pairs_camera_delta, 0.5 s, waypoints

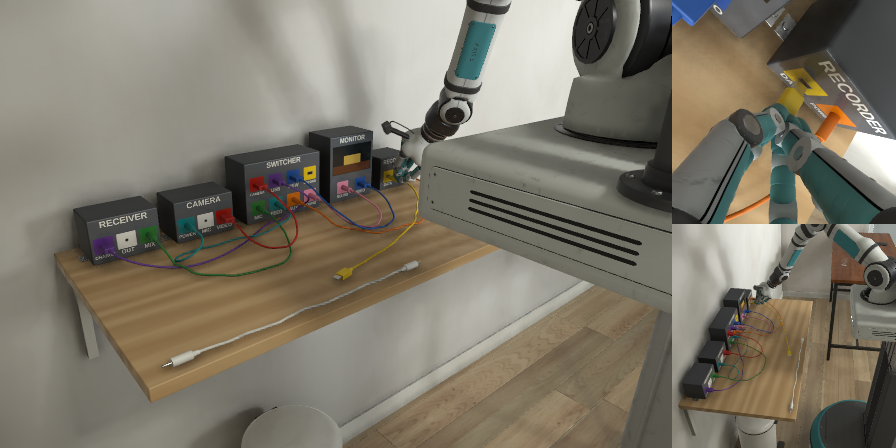R 163 -126 1278, -36 51 78, 85 -17 51, 2, tips 0 -8 149, 1 2 147, 3 10 152, -7 7 149, -10 -6 148. Base. Camera 1336, 1 -93 -38

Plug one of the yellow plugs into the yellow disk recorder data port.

position x=+0 y=-1 z=+2 rotation rx=+0.0 ry=-0.9 rz=+0.8 grip=+52 thumb thumb_x=+0 thumb_y=+34 thumb_z=-26 index index_x=-41 index_y=+11 index_z=-38 middle middle_x=-28 middle_y=-45 middle_z=-45 ring ring_x=+28 ring_y=-36 ring_z=-40 little little_x=+40 little_y=+17 little_z=-38
